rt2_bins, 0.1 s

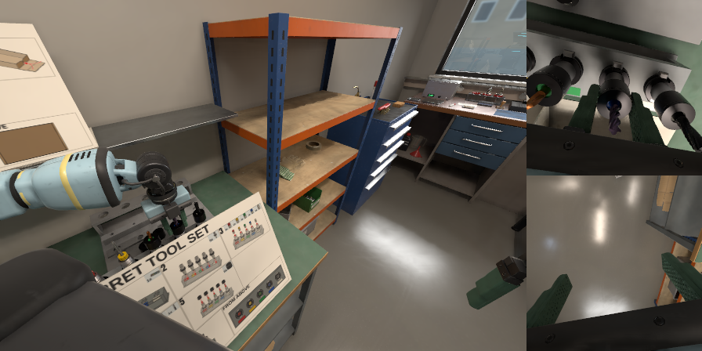R 319 -280 303, 0 1 -100, 17 99 1, 110. L 374 403 146, 0 0 -100, 88 -48 0, 36. Base. Camera 116 30 603, 76 28 -58, 34 -94 0

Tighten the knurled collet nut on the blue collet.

0 128 128 128 128 128 128 0 128 128 128 128 128 82 196 128 128 128
